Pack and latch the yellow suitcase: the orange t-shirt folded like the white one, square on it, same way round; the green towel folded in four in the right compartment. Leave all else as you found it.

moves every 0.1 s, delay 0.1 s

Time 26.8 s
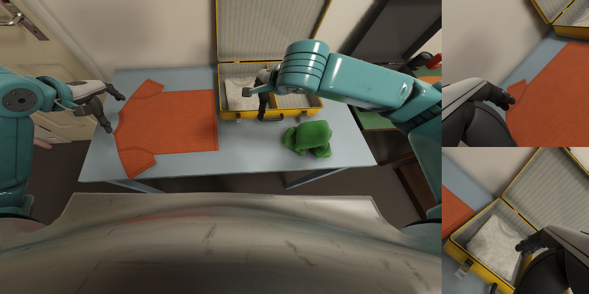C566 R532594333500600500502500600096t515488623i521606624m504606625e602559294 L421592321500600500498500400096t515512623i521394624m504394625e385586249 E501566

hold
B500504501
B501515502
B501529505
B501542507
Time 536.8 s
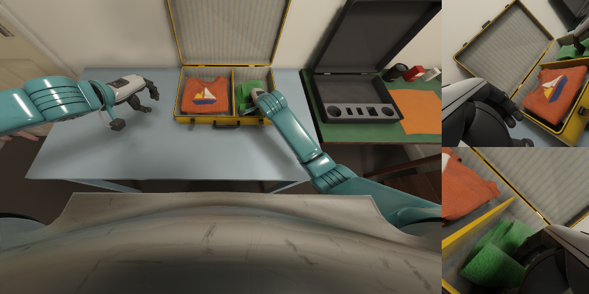C566 R536634359500599517502483599032t516526623i521572624m504574624e577602267 L445596333510597524461526412028t515475624i521432625m504431625e369547261 E501566

R500500500t500506500i500494500m500495500
Rt500505500m500495500
Rt500506499i500494499m500494499
Rt500506499i500493499m500494499
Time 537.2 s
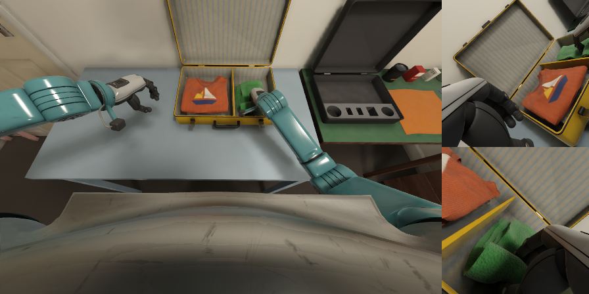C566 R536634359500599516502484599024t516530623i521568624m504571625e577602267 L445596333510597524461526412028t515475624i521432625m504431625e369547261 E501566

R500500500t500506498m500494499
Rt500506499
R500500500t500506499i500494499m500496500
Rm500496500
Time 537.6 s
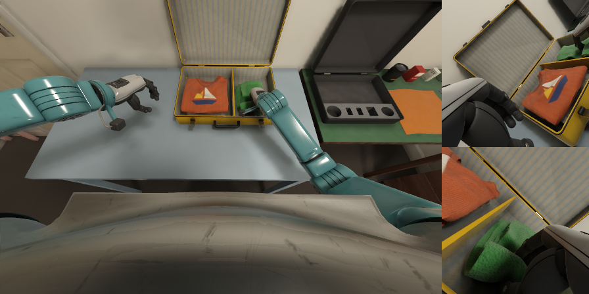C566 R536633359500599516502484599018t516533623i521565624m504566624e577602268 L445596333510597524461526412028t515475624i521432625m504431625e369547261 E501566

R500500500t500507499i500494499
R500500500t500507498i500493499m500495499
R500500500t500508498
R500500500i500493498m500495499
Rt500509498i500493498m500495499
R500500500
Ri499493498
Ri499492498m501495498
Rt501509497
Rt501510497
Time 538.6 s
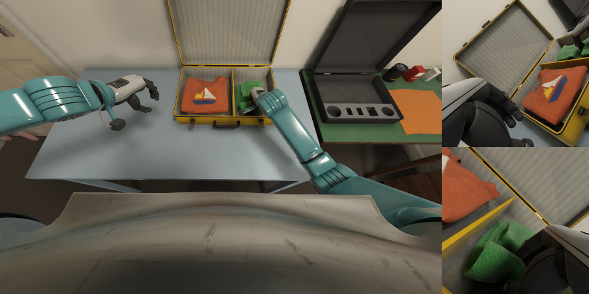C566 R536633359500599516502484599015t516533624i521563625m504563625e577602268 L445596333510597524461526412028t515475624i521432625m504431625e369547261 E501566

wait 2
R500497500
R500494501
R501489502
R500484502
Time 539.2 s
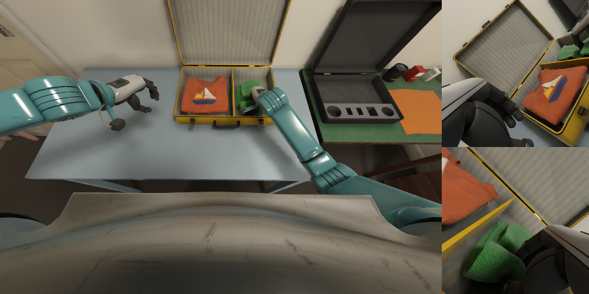C566 R536631359500599516502484599014t516533623i521563625m505563625e577601268 L445596333510597524461526412028t515475624i521432625m504431625e369547261 E501566

R500480502
R500478503
R500477503
R500477503
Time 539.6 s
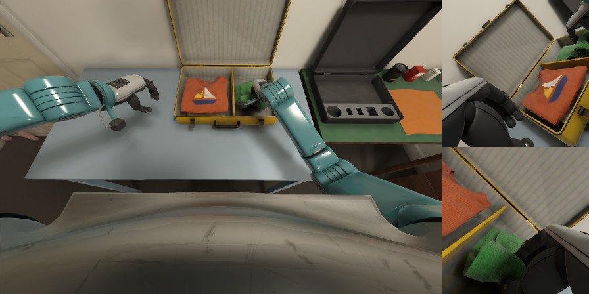C566 R536623360500599516502484599014t516533623i521562625m505563625e577600271 L445596333510597524461526412028t515475624i521432625m504431625e369547261 E501566

R500477503
R500477503
R500477503
R500477502
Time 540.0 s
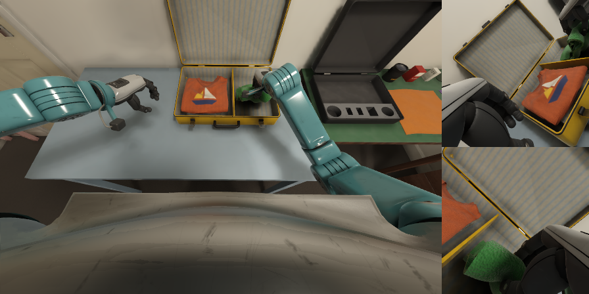C566 R536614361500599516502484599014t516533623i521562625m505563625e577598275 L445596333510597524461526412028t515475624i521432625m504431625e369547261 E501566

R500477502
R500477501
R500478499
R500478497502500500500e503494507
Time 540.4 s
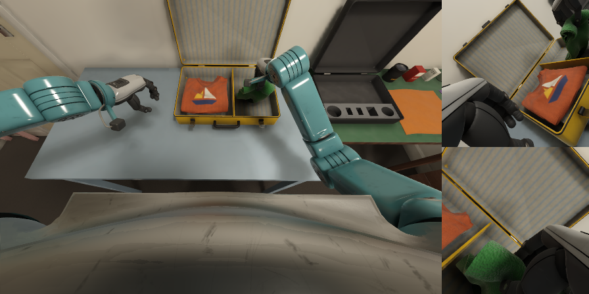C566 R536604362500599516502484599014t516533623i521562625m505563625e576595279 L445596333510597524461526412028t515475624i521432625m504431625e369547261 E501566

R500478495
R501478493502500499500
R500479492502500500500
R500479491503500500500
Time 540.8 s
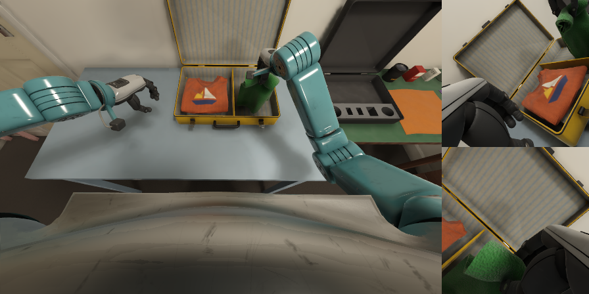C566 R536595360500598519501481598014t516533623i521563625m505563625e577593281 L445596333510597524461526412028t515475624i521432625m504431625e369547261 E501566

R500480489
R500480488503500500500
R500481487503500500500
R501483486503500500500
